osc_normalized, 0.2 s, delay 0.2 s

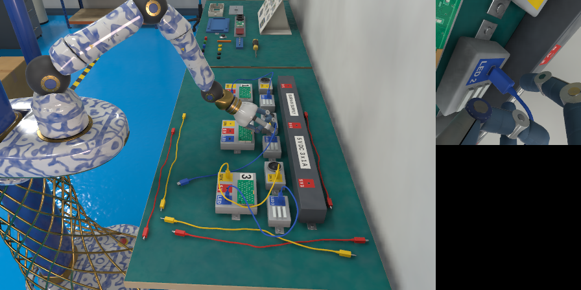R 697 164 68, 81 -4 -58, 58 4 81, 33, tips 0 28 102, 20 11 146, -20 11 146. Base. Camera 582 -858 780, -6 79 -61, 100 6 -2

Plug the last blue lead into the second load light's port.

[0.000, 0.000, 0.000, 0.000, 0.000, 0.000, 0.53, 0.000, 0.000, 0.000, 0.000, 0.000, 0.000, 0.000, 0.000, 0.000, 0.000, 0.000, 0.000]
